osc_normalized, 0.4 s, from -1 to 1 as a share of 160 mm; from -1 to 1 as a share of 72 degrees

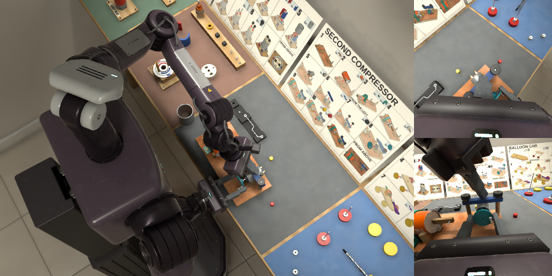R 331 -58 51, 99 -1 -17, -1 -100 0, 44. L 386 -61 93, 34 -40 -85, -76 -65 -1, 0. Base. Camera 99 -461 1516, 14 37 -92, 87 -49 -7

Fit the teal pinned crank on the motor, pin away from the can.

[0.054, -0.001, 0.001, 0.000, 0.000, 0.000, 0.38, 0.000, 0.000, 0.000, 0.000, 0.000, 0.000, 1.00, 0.000, 0.000, 0.000]
